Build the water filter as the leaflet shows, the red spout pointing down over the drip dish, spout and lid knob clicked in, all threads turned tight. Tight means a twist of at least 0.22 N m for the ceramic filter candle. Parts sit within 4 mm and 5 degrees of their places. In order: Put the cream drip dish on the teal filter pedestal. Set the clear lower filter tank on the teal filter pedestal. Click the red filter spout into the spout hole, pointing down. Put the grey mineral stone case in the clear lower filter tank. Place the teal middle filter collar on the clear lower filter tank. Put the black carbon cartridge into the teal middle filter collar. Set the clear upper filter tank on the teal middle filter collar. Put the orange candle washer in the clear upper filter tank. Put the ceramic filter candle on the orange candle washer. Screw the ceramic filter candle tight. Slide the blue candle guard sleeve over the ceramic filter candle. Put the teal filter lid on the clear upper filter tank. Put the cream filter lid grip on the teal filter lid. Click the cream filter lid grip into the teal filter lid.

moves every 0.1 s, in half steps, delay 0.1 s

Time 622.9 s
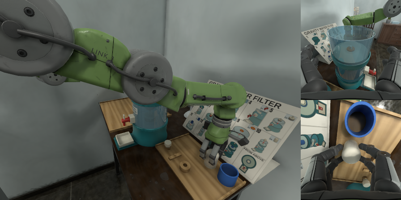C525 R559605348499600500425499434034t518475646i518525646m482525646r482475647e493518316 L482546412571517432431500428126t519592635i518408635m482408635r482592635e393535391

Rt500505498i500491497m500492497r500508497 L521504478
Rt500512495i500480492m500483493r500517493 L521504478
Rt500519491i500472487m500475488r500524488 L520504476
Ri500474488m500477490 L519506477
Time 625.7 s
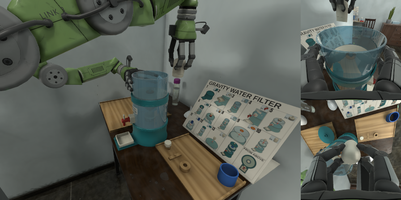C525 R524523384497599515530515406025t519480645i518521645m482518645r482482645e474488324 L492548403571517431430500428126t519580643i518420643m482422644r482578644e395537389

R448484532500464496500
R449498530498464496500i501464481m501469484r501532484
R447518524494464496500i501464481m501469484r501532484 Li500542508m500540507r500455507
R448530521491464495500i501464481m501469484r501532484e480514515
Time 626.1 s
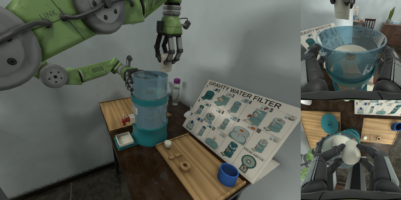C525 R513521391497599513555513417025t519480645i518521645m482518645r482482645e469488327 L492548403571517431430500428126t519580643i518420643m482422644r482578644e395537389

R451542518490464496500i501464481m501469484r501532484e482524518 Le503500501
R453550517490466496500i501464481m501469484r501532484e482524518
R453552517490466496500i501464481m501469484r501532484
R456554514490468496500i502464481m502469484r502532484
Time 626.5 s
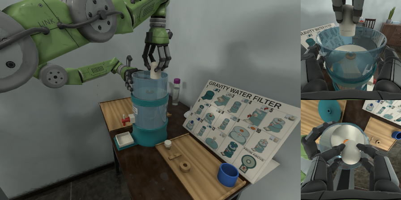C525 R503531395498600505575504434025t519480645i518521645m482518645r482482645e464491330 L492548403571517431430500428126t519580643i518420643m482422644r482578644e395537389

R473542507493480499500i502464480m502469483r502532483 Lt500469508i500541508r500454507
R487530501497492499500i502463480m502469484r502531484
R497514497500498500500i502464481m502469484r502531484
Ri502464481m502469484r502532484
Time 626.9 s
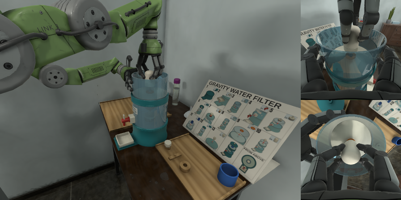C525 R498540397500600500583500445025t519480645i518521645m482518645r482482645e461495331 L492548403571517431430500428126t519580643i518420643m482422644r482578644e395537389

Ri502464481m502469484r502532484
Ri502464480m502469484r502532484
Rt498524489i502464480m502469484r502531484
R499498498i502464480m502469484r502531484
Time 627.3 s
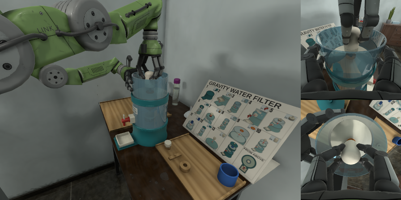C525 R498540397499600500583500444025t519480645i518521645m482518645r482482645e461496331 L492548403571517431430500428126t518580643i518420643m482422644r482578644e395537389

R499500498i502464481m502469484r502531484
R501504497501500497500i502464481m502469484r502531484
R500506496i502464480m502469484r502531484
R498508496i502464480m502469484r502531484
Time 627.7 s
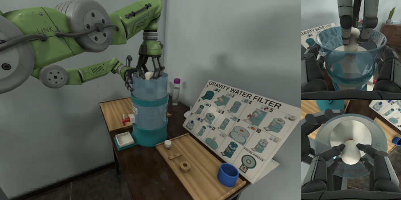C525 R498541397500600500583500444025t519480645i518521645m482518645r482482645e461496331 L492548403571517431430500428126t518580643i518420643m482422644r482578644e395537389

R498510496i502464480m502469484r502531484e501502502
R499512498i502464480m502469484r502531484e501504502
R499512498i502464480m502469484r502531484e500506500 Lt500469507i500540508m500539507r500453506
R498510496i502464480m502469484r502531484e500506500
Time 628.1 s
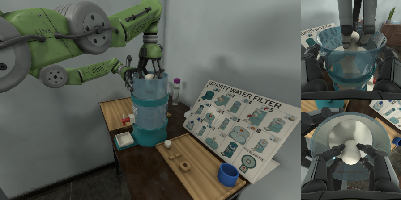C525 R498544397500600500583500444025t519480645i518521645m482518645r482482645e461498331 L492548403571517431430500428126t519580643i518420643m482422644r482578644e395537389

R498508496i502464480m502469484r502531484
Ri502464480m502469484r502531484
R498502496500508500500i502464480m502469484r502531484
R499502498500546500500i502464480m502469484r502531484
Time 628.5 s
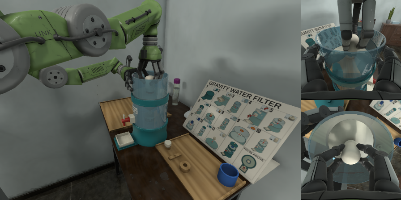C525 R498545397500600500583500444025t519480645i518521645m482518645r482482645e461499330 L492548403571517431430500428126t518579643i518419642m482421643r482577644e395537389

R498502496500586500500i502464480m502469484r502531484
R498502496500606500500i502464480m503469484r503531484
R498502496500612500500i502464480m503469484r503531484
R500500496500612500500t499525488i502464480m503470484r503531484
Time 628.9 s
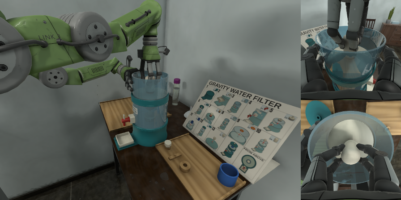C525 R498545397500600500534500406025t519480645i518521645m482518645r482482645e461502331 L492548403570517431430500428126t518579643i518419642m482421643r482577644e395537389

R500500496500612500500i503464480m503470484r503531484e503514501
R500500496500612500500i503464480m503470484r503531484
R500500496500610500500i503464480m503470484r503531484e502508504
R500500496500610500500i503464481m503470485r503532484e501500502
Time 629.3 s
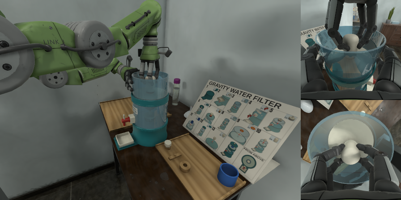C525 R498545397500600501454500411025t519480645i518521645m482518645r482482645e462505332 L492548403570517431430500429126t518579643i518419642m482421643r482577644e395537389

R498500494500612500500i503464481m503470485r503531484e500496500
R498500494500612500500i503464481m503470485r503531484e501498502
R498500494500612500500i503464481m503470485r503532484e502500504
R498500494500612500500i503464481m503470485r503532484e502500504 Lt500474507i500534508m500533507r500460507
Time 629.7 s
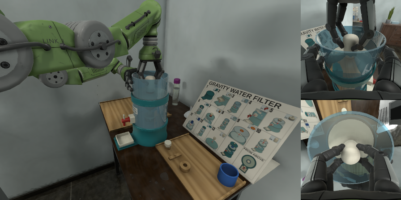C525 R498545397500600501404501473025t519480645i518520645m482518645r482482645e462505332 L492548403570517431430500429126t518579643i518419642m482421643r482577644e395537389

R498500494500612500500i503464481m503470485r503532484e502498504 Lt500477506i500530508m500529507r500465507
R498500494500610500500i503464481m503470485r503532484e503498503 Lt500479506i500526508m500525507r500468507
R498500494501610502500i503464481m503470485r503532484e503500503 Lt500471507i500537508m500536507r500457507
R498500494501612502500i503464481m503470485r503531484e503502503 Lt500469507i500540508m500539507r500454506
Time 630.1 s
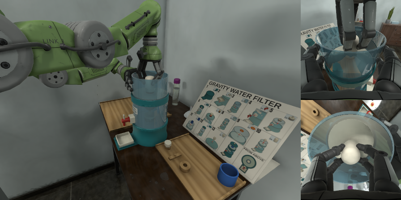C525 R498545397501600501415500553025t519480645i518521645m482518645r482482645e461505332 L492548403570517431430500429126t518580643i518419642m482421643r482577644e395537389

R496500495500612500500i503464480m503470484r503531484e502500504 Lr500453506
R496500495500612500500i503464480m503469484r503531484e502500504
R497500497501610502500i503464480m503469484r503531484e503498503
R497500497501610502500i503464480m503469484r503531484e503498503
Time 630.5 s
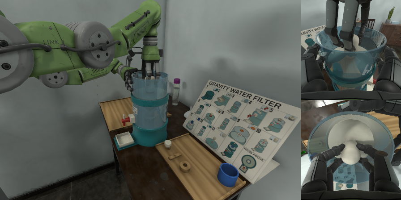C525 R498545397501600500481500598025t519480645i518521645m482518645r482482645e462505332 L491548403570517431430500429126t518580643i518419642m482422643r482577644e395537389

R497500497501612502500i503464480m503470484r503531484e502500504
R497498497500612500500i503464480m503470484r503531484e500502500
R497498497500610500500i503464480m503469484r503531484e500502500
R497498497503610501500i503464480m503469484r503531484
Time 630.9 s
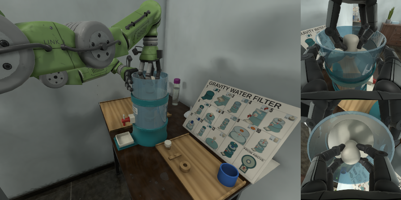C525 R498545397501600500559500581025t519480645i518521645m482518645r482482645e462505332 L491548403570517431430500429126t518579643i518419642m482421643r482577644e396537389

R497498497503604501500i503464480m503469484r503531484
R497498497500566500500i503464480m503469484r503531484
R497498497500524500500i503464480m503469484r503531484
Ri503464480m503469484r503531484
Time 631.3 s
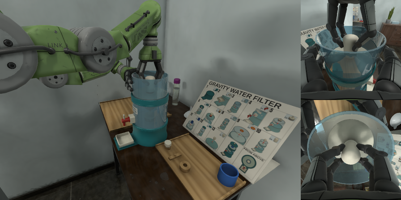C525 R498545397501600500594500533025t519480645i518521645m482518645r482482645e462508333 L491548403570517431430500429126t518579643i518419642m482421643r482577644e395537389

Ri503464480m503469484r503531484
Rt499519492i503472487m503476489r503524489
Rt500507498i501490497m501491497r501509497
Rt500499500i500500501m500501500r500499500
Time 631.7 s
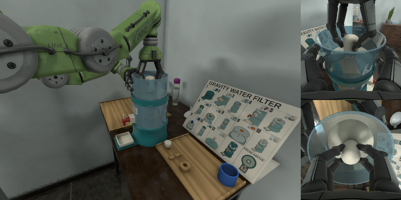C525 R498545397500600500594500533026t519480645i518521645m482518645r482482645e462508333 L491548403570517431430500429126t518579643i518419642m482421643r482577644e395537389

R497496497500500500500t500499500i500501500 Lt500471507i500537509m500537508r500456507
Rt500498500m500501500r500498500 Lt500474507i500533509m500533508r500460507
Rt500498500i500501499m500501500r500498500 Lt500476506i500530508m500529507r500463507
R499498498500492500500t500494500i500504500m500506500r500492500 Lt500478506i500528508m500527507r500465507
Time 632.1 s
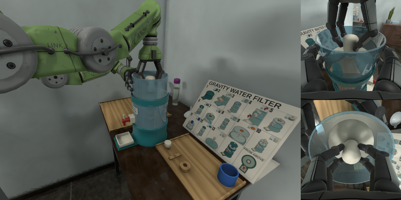C525 R498545397500600500594500533031t519477646i518525646m482521646r482480645e462508333 L492548403570517431430500428126t518579643i518419642m482421643r482577644e395537389

R499498498500456500500t499494500i500506500m500508500r500491500 Lt500479506i500526508m500526507r500467507
R498498496500418500500t499495501i500506501m500509501r500493501 Lt500472507i500538509m500537508r500457507
R498498496500398500500i500503501m500504501r500496501 Lt500470507i500541509m500540508r500455506
R498498496500396500500i500500501 L498498496m500541508r500454506
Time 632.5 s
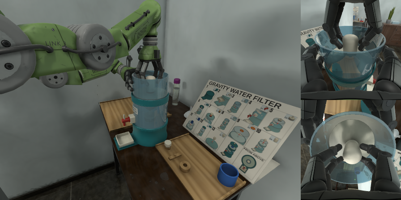C525 R498545397500600500573500568044t518471646i518531646m482530646r482472646e462506332 L492548403571517431430500428126t518578643i518418642m482420643r482576644e395537389

R499498498500396500500i500499500e498474496 Le501502502
R499498498500394500500e499484498 Le501494502
R498498496500394500500r500499500
R498500496500394500500
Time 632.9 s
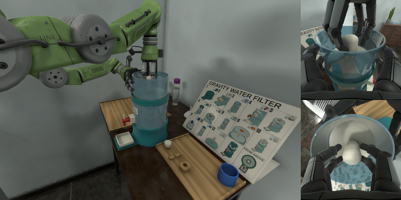C525 R498545397500600500503500600044t518470647i518530647m482530647r482471646e461502331 L492548403571517431430500428126t518578643i518418642m482420643r482576644e395537389

R498500496500394500500
R499498498500396500500
R499498498500396500500
R499498498500394500500
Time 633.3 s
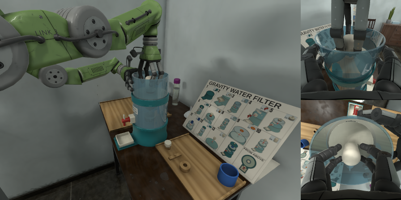C525 R498545397500600500431500572044t518470647i518530647m482530647r482470646e461499331 L492548403571517431430500428126t518578643i518418642m482420643r482576644e395537389

R499498498500394500500
R498498496500396500500e500496500
R498498496500396500500
R499498498500394500500e500500500
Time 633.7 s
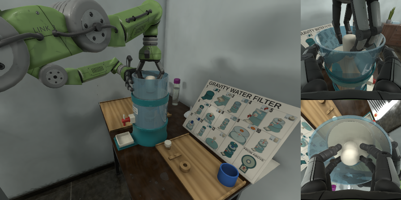C525 R498545397500600500400500502044t518470647i518530647m482530647r482470646e461496330 L492548403571517431430500428126t518578643i518418642m482420643r482576644e395537389

R499496498502394499500e501506502 Li500542509m500542508e503494501
R498500496500394500500
R499498498499394498500e500500500
R499500498500396500500
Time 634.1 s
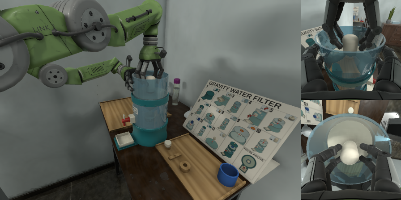C525 R498545397500600500429500430044t518470647i518530647m482530647r482470646e461496330 L492548403571517431430500428126t518578643i518418642m482420643r482576644e395537389

R498498496500396500500e503502501 Le503500501
R498498496500394500500e501502502
R498500496500394500500e500502500
R499498498500394500500e503502501
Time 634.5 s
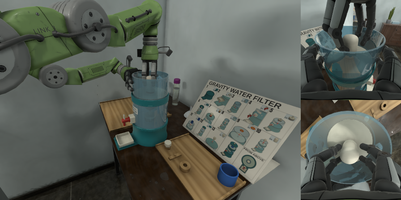C525 R498545397500600500499500400044t518470647i518530647m482530647r482470646e461496330 L492548403571517431430500428126t518578643i518418642m482420643r482576644e395537389

R499498498500394500500e503502501
R499498498500394500500e501500502
R499498498500394500500e500500500
R498500496500402500500t500503500i500497500m500497500r500502500
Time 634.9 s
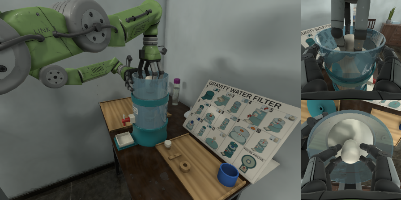C525 R498545397500600500571500430044t518470647i518530647m482530647r482470646e461496330 L492548403571517431430500428126t518578643i518418642m482420643r482576644e395537389

R498500496500440500500t500508500i500491500m500491500r500508500
R498502496500478500500t500512500i500488500m500488500r500512500
Rt500511500i500489500m500489500r500512500
R499502498t500506498i500490497m500493497r500507498
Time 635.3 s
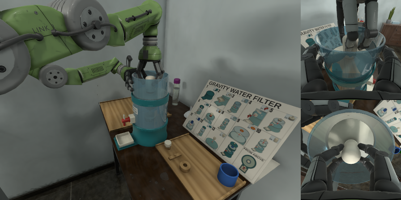C525 R498545397501600500592500460032t518477647i518524648m482521647r482479647e460496330 L492548403571517431430500428126t518578643i518418642m482420643r482576644e395537389

Rt500518491i500472487m500477489r500521490
R498504496500508500500t500529484i500458475m500463477r500534479
R498502496500546500500t500529485i500458476m500465480
R498500496500586500500t500522490i500467484m500475488r500524488
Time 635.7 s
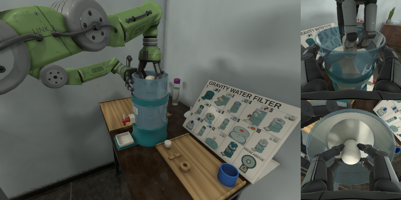C525 R498546397501600500589500455027t519479646i518522646m482517645r482484644e460496330 L492548403571517431430500428126t518578643i518418642m482420643r482576644e395537389

R499500498500606500500t499523490i500466483m500474487r500525488 Lt500471507i499543509m499543508r499456506
R499500498500610500500t499526488i500462480m500470484r500529485
R501500497500610500500t499529485i500459476m500467481r500533481
R500500496502608499500t499531484i500457474m500465479r500535479
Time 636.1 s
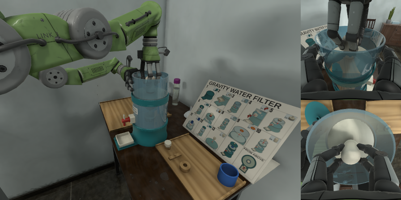C525 R498546397500600500532500405027t519479646i518522646m482516645r482483644e461500331 L492548403571517431430500428126t518578644i518418642m482420643r482576644e395537389

R500500496502608499500
R500498496500610500500
R500498496500610500500
R500498496500608500500e504506505
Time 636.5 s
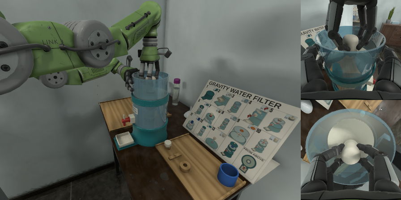C525 R498546397500600500453501412027t519479646i518521646m482516644r482483644e461505332 L492548403570517431430500429126t518579643i518419642m482421643r482576644e395537389

R500498496500608500500e501496502
R500498494500610500500e501496502
R498498494500610500500e502500504
R498498494500610500500e502498504
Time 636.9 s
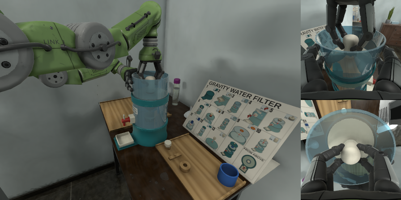C525 R498546397500600501403500474027t519479646i518521646m482516644r482483644e462506332 L492548402570517431430500429126t519579643i518419642m482421643r482577644e395536389

R498498494500608500500e503496501
R498498494500608500500e503496501
R498498494500610500500e502498504 Li499541508m499541507r499454506
R496498495500610500500e502500504
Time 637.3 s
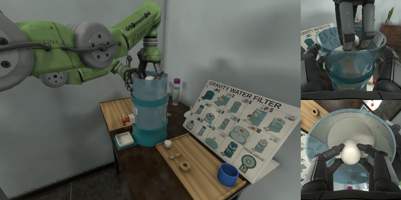C525 R498546397501600500415500552027t519479646i518521646m482516644r482484644e462506332 L491548402570517431430500429126t519580643i518420642m482422643r482577644e395536389

R496498495501608502500m501465480r501534480e501498502
R494498496501608502500e501498502
R495498498500610500500e502500504
R495498498500610500500e502500504
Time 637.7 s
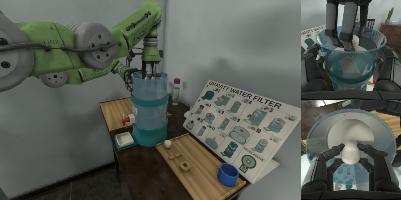C525 R499546397501600500480500598027t519479646i518522646m482516645r482484644e462506332 L491548403570517431430500429126t518580643i518420642m482422643r482577644e395536389

R495498498501608502500e501498502
R495498498501608502500e501498502
R495496498500608500500e501500502
R495496498500608500500
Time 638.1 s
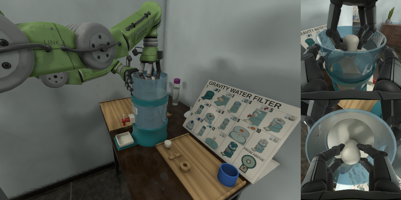C525 R499546396501600500558500582027t519479646i518522646m482516645r482484644e462506332 L491548403570517431430500429126t518580643i518420642m482422643r482577644e395536389

R496496500503608501500
R496496500503602501500 Li499540508m499540507r499453506
R497496499500564500500
R497496499500522500500
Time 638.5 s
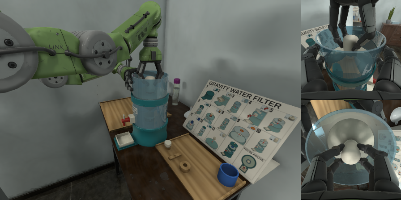C525 R498546396500600500598500520027t519479645i518522646m482516645r482484644e462509333 L491548403571517431430500428126t518579643i518419642m482421643r482577644e395537389

Rt499531484i501457474m501465480r501534481
Ri501457474m501465480r501534481
Rt499524489i501466483m501473487r501526487
Rt500509497i500487496m500490496r500510496
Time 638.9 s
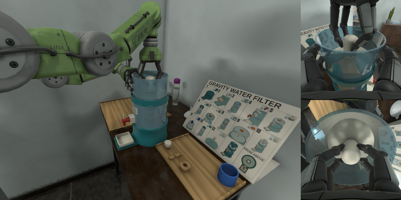C525 R498546396500600500599500516027t519479645i518522646m482516645r482484644e462510333 L491548403571517431430500428126t518579643i518419642m482421643r482577644e395537389

Rt500499500i500500501m500501500r500499500
R497494499t500499500i500501500m500501500
Rt500498500i500501500m500501500r500498500
Rt500498500i500501499m500501500r500498500
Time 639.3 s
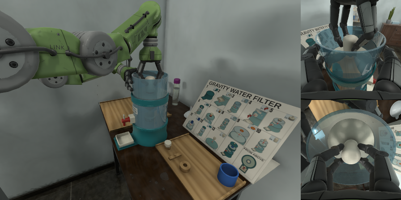C525 R498546396500600500599500516032t519477646i518525647m482519645r482482645e462510333 L491548403571517431430500428126t518579643i518419642m482421643r482577644e395537389

R497496499500492500500t500494500i500504499m500507500r500492500
R497496499500454500500t499494500i500505499m500511500r500489501
R499496498500414500500t499496500i500505500m500512500e498478494 Le503502501
R498500496500396500500t499499501i500502501m500507501
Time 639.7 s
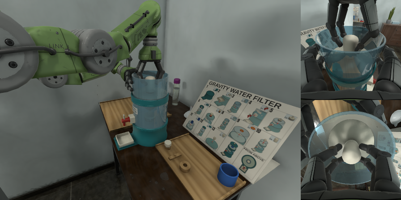C525 R498545397500600500592500538042t519471646i518529646m482527645r482474645e462509333 L492548403571517431430500428126t518579643i518419642m482421643r482577644e395537389

R498500496500392500500m500501501r500498501
R498498496500392500500
R499498498500392500500
R499500498500394500500
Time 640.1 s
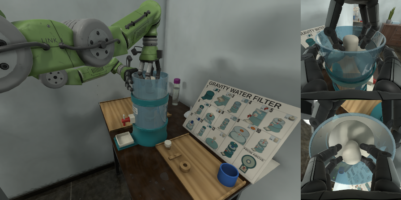C525 R498545397501600500536500593044t518471647i518530647m482530646r482470646e461504332 L492548403571517431430500428126t518579643i518419642m482421643r482577644e395537389

R498498496500394500500e498474496 Le503500501
R498498496500392500500
R499498498500392500500t500499500
R501498497500392500500
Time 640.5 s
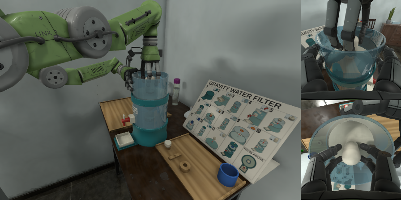C525 R498545397500600500458500591044t518471647i518530647m482530646r482470646e461500330 L492548403571517431430500428126t518579643i518419642m482421643r482577644e395537389

R499498498500392500500
R498498496500392500500e501496502
R498498496500394500500
R499498498500392500500
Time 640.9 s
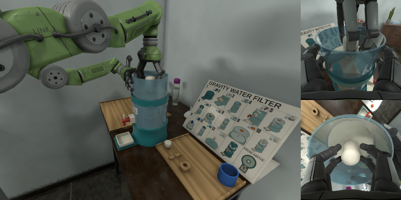C525 R498545397500600500405500532044t518470647i518530647m482530646r482470646e461497330 L492548403571517431430500428126t518579643i518419642m482421643r482577644e395538389

R499498498499392498500e501500502 Le503488501
R498498496499392498500e502512504
R498500496500392500500
R498500496500392500500e502500499
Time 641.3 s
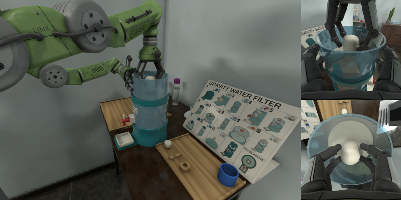C525 R498545397501600500411500454045t518470647i518530647m482530646r482470646e461497330 L492548403571517431430500428126t518579643i518419642m482421643r482577644e395537389

R499496498500394500500e503504501 Lt501471506i499541508m499541507r499453506e503496501
R499498498500392500500
R499498498500392500500e501498502
R498500496500392500500e501504502
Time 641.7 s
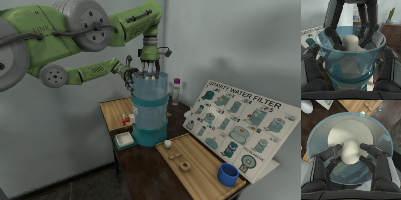C525 R498545397500600500472500404045t518470647i518530647m482530646r482470646e461496330 L492548403571517431430500428126t519579643i518419642m482421643r482577644e395537389

R498498496500392500500e500504500 Lt500473507i499539509m499540508r499455507
R499498498500392500500 Lt500476507i499535509m499536508r499459507
R499500498500392500500e502502504 Lt500477506i499532509m499533508r499462507e503498501
R499498498500392500500 Lt501478506i499531509m499531508r499463507
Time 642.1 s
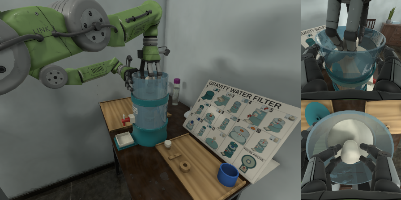C525 R498545397500600500550500414045t518470647i518530647m482530646r482470646e460496330 L492548403571517431430500428126t519579643i518419642m482421643r482577644e395537389

R498498496500400500500t500503500i500497500m500497500r500503500e501504502 Lt501479506i499530509m499531508r499464507e503496501
R498500496500436500500t500509500i500491500m500492500r500508500 Lt500473507i499539509m499540508r499456507
Rt500513500i500488500m500488500r500512500 Lt500472507i499541509m499542508r499454506
R499502498t500511500i500489500m500488500r500511500 Li499542509m499542508r499453506
